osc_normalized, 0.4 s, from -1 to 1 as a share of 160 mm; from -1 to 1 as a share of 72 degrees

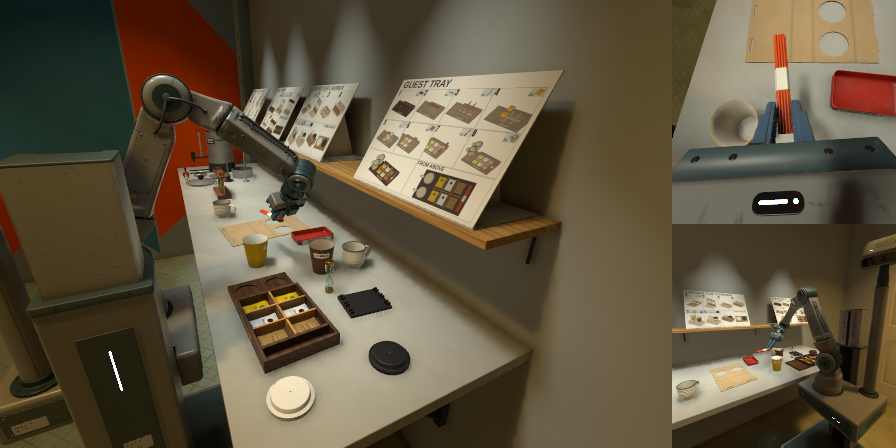R 205 -419 904, 67 14 -73, 21 -98 1, 17. Base. Camera -744 -148 1264, 83 -42 -37, -45 -89 2

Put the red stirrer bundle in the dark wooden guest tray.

[-0.664, 0.155, 0.065, -0.011, 0.016, 0.246, 0.80, 0.000, 0.000, 0.000]
